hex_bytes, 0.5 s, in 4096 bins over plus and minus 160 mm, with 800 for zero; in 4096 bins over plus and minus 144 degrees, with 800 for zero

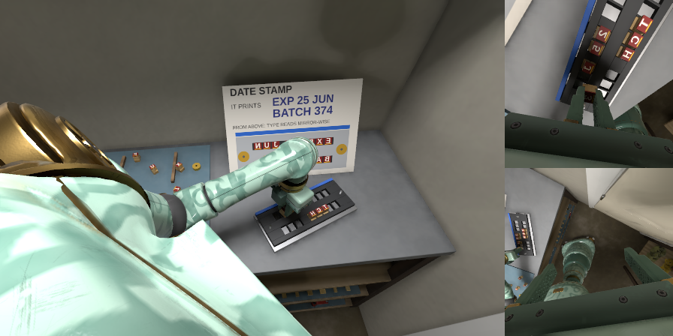R 453 136 25, 1 100 1, 69 0 -72, 110. L 89 589 340, -1 100 0, 61 1 -79, 15. Base. Head 46 51. Camera 669, 0 77 63, 100 0 0

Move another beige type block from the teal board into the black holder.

80080080080080080000091A9A6850803806875FFD800800800800800
